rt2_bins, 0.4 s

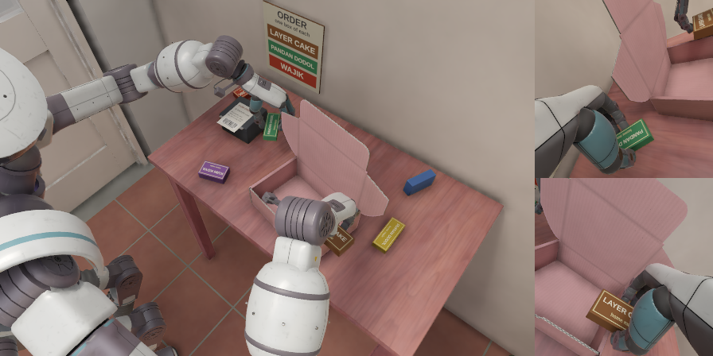R 658 -362 134, 1 0 -100, 99 13 1, 49, tips 22 21 153, 30 90 155, 6 90 154. L 755 27 119, 1 -3 -100, -74 67 -3, 37, tips 22 -28 153, 30 -85 154, 6 -85 155. Base. Camera 327 -661 964, 29 51 -81, 83 -56 -6

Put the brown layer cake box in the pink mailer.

0 136 188 122 129 129 119 183 128 128 128 128 128 128 128 128 128 68 120 147 131 129 207 208 128 128 128 128 128 128 128 128 128 128 128 128
